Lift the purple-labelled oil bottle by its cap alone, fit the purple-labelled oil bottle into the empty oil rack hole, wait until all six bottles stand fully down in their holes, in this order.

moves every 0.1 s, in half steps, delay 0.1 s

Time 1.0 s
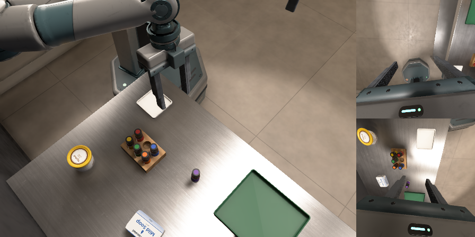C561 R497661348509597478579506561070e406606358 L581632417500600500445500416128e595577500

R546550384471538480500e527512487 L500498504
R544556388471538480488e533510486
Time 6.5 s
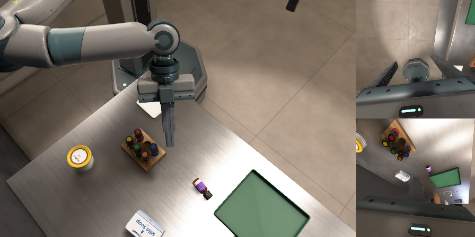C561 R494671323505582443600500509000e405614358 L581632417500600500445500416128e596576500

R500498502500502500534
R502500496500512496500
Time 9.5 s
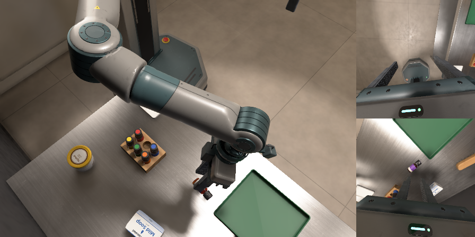C561 R512688304471595493481487403034e457611349 L581632417500600500445500416128e596576500

R519520491503546488500
R517522491503546490500
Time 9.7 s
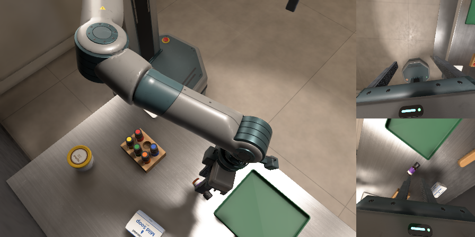C561 R514689303473596498467489406034e460612350 L581632417500600500445500416128e596576500

R516522493503546490500
R516522493503546490500
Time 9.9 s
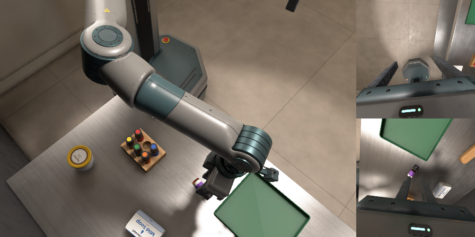C561 R516692302477597504452492413034e463614350 L581632417500600500445500416128e596576500

R516522493503546488500
R514524493505546490500
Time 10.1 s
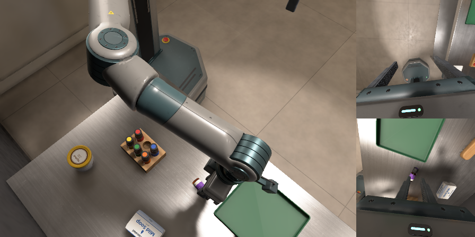C561 R517694301480598507443494418034e464615350 L581632417500600500445500416128e596576500

R514524495505544490500
R512522495502534492500
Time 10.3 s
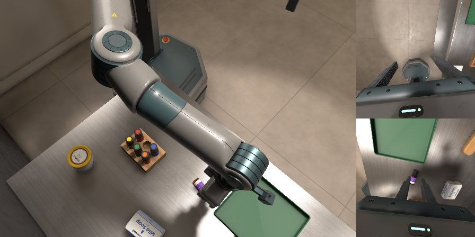C561 R518696300484598511432497427034e466617350 L581632417500600500445500416128e596576500

R508518496500524494500
R504510500
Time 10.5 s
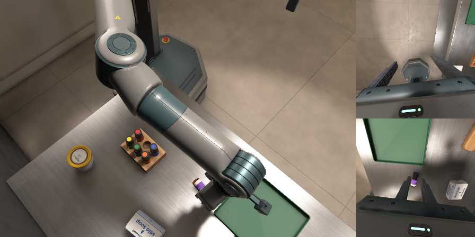C561 R519698299487598513425499434034e467619350 L581632417500600500445500416128e596576500

R502502502
hold
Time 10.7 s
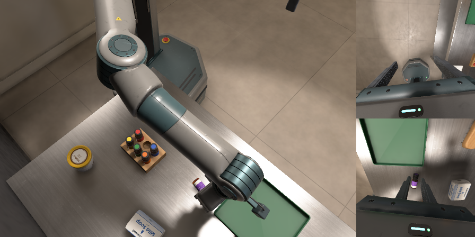C561 R520699299489598514422500437034e468620350 L581632417500600500445500416128e596576500

hold
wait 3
R500508500
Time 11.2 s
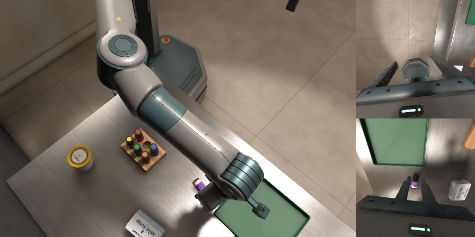C561 R520699299489598514422500437034e468620350 L581632417500600500445500416128e596576500

R502520498
R504532498
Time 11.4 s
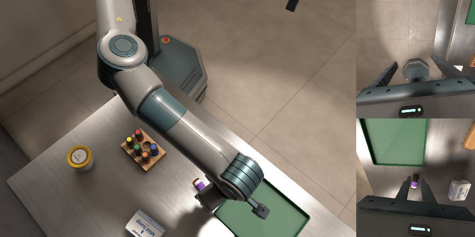C561 R520701299489598514422500437034e469621351 L581632417500600500445500416128e596576500

R502538500
R500536502
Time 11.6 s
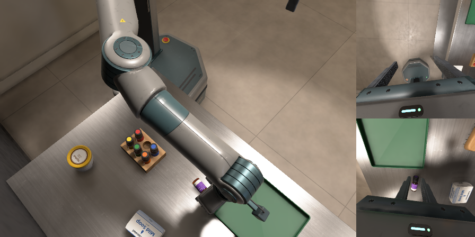C561 R521704298489598514422500437034e470623351 L581632417500600500445500416128e596576500

R498530504
R500520504
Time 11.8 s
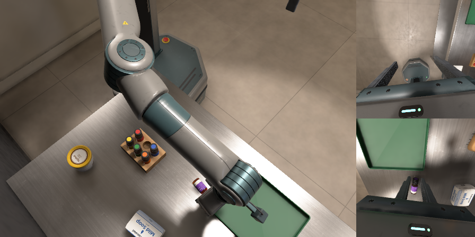C561 R521707298489598514422500437034e471624351 L581632417500600500445500416128e596576500

R500512504
hold
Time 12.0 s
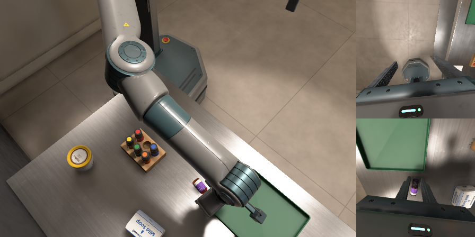C561 R521709298489598514422500437034e471625351 L581632417500600500445500416128e596576500

hold
hold
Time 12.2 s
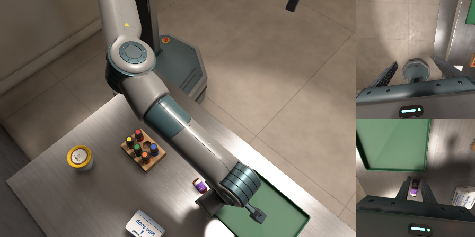C561 R521709298489598514422500437034e471626351 L581632417500600500445500416128e596576500

R498498504500500498466
hold
hold
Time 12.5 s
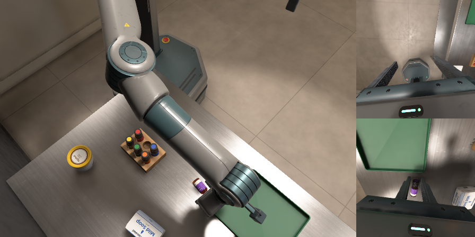C561 R521709298489598514422500437026e471626351 L581632417500600500445500416128e596576500

hold
hold
